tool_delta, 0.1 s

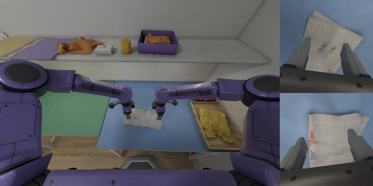R 123 594 316, 0 100 -1, 11 -1 -99, 80. L -80 587 309, 0 100 -3, -13 3 99, 60. Base. Head 0 50. Camera 661, 0 77 64, 100 0 0

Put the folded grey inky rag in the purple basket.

R494475496500500478500 L493475503496499481500 B500500500
